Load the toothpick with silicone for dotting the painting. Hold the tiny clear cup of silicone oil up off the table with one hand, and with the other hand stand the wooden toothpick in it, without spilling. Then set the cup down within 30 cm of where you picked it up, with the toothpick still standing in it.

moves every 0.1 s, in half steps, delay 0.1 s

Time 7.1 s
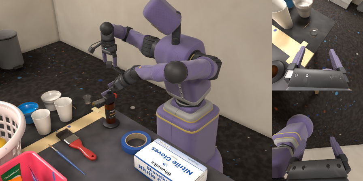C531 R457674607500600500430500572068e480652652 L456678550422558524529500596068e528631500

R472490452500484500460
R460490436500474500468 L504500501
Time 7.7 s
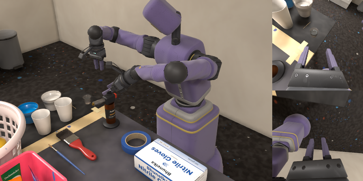C531 R444671588501600501412500548020e464646638 L456678550422558524529500596049e528631500

R462498439500454502500
R466500441500454502500
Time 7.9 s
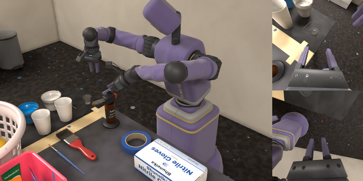C531 R439671581501600500405501532020e460644631 L456678550422558524529500596049e528631500

R467502446498452502500
R468504448500452502500
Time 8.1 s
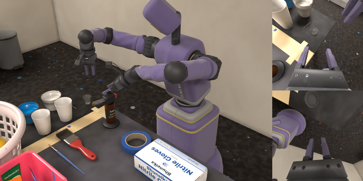C531 R435671574501600500401501515020e456642625 L456678550422558524529500596049e528631500

R470506450500452502500
R472508452500452502500 L504498501500500502500
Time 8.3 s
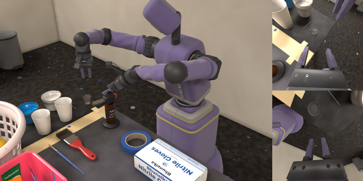C531 R432672569501600501400501497020e454641619 L456678550422558524529500596049e528631500

R471510454498450502500
R473514457498450502500
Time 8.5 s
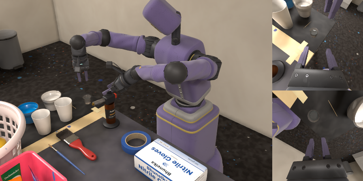C531 R428673563501600501402501479020e453640614 L456678550422557524529500596049e528631500

R473518457500452502500
R473522457500452502500
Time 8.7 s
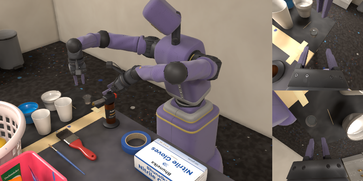C531 R425675559501600500408501461020e452640608 L456678550421557524529500596049e528631500

R475526457498456502500
R477532459498462502500
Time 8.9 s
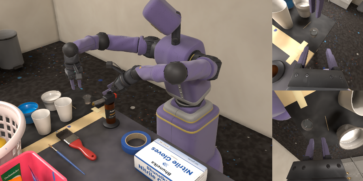C531 R421678554501600500416501445020e451640602 L456678550421557524529500596049e528631500

R479532466500474502500e507480446
R486530475500488502500e510476455
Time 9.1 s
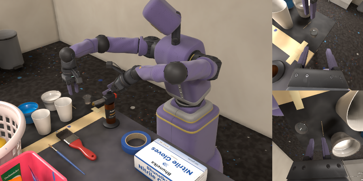C531 R419682549501600500424501435020e451641597 L456678550421557524529500596049e528631500

R490518486 L504498499
R497510493
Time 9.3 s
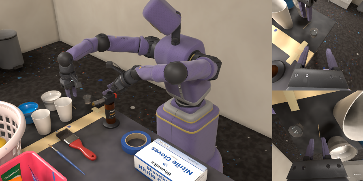C531 R417685547500600500426500433020e452637592 L456678550421557524529500596049e528631500

hold
hold
